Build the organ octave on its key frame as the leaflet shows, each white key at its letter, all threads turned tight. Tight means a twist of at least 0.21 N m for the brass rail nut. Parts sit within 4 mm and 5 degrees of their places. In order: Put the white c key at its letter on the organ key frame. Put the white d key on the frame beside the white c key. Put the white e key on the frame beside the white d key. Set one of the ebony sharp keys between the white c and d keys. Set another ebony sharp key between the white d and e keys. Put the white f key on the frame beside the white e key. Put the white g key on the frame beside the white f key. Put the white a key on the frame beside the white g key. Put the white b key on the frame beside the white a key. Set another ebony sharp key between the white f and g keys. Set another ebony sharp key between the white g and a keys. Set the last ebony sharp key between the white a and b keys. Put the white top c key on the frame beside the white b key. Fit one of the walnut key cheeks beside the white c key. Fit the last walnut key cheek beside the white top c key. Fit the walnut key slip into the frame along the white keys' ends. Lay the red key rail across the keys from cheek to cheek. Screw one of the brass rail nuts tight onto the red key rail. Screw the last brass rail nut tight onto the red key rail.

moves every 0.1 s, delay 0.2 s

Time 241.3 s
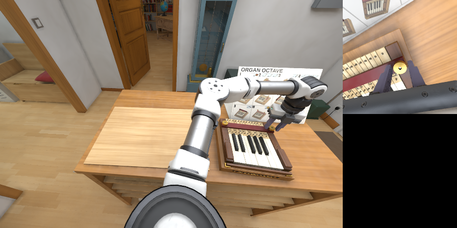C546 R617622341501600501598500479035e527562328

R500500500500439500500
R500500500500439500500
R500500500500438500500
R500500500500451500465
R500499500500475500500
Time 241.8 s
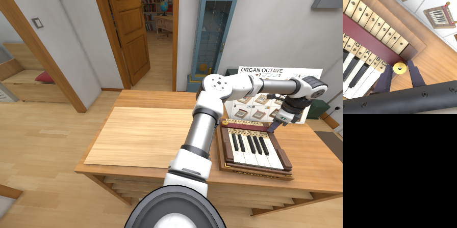C546 R617622341500600501563499578035e528559327

hold
hold
hold
R500501500500500500500
R500501500500513500500
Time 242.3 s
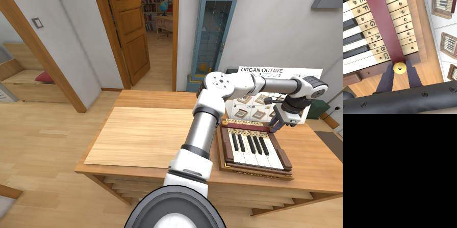C546 R617622342500600501523499597027e528557326

R500501500500537500500
R500501500500555500500
R500500500500561500500
R500500500500562500500
R500500500500562500500
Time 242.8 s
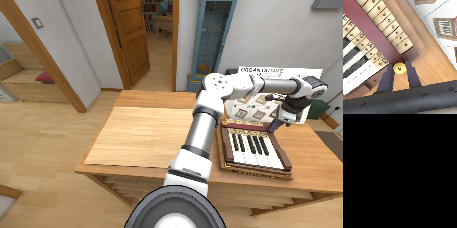C546 R617622342500600501563499578026e528559327

R500500500500562500500
R500500500500561501500
R500500500500561501500
R500500500500562500500
R500500500500562500500
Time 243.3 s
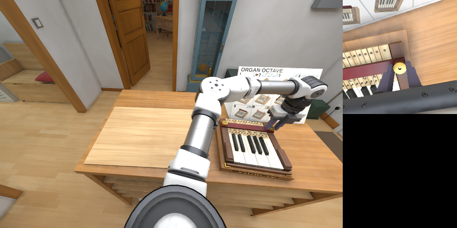C546 R617622342501600501599499489026e527562328

R500500500500562501500
R500500500500562501500
R500500500500562500500
R500500500500561500500
R500500500500561500500
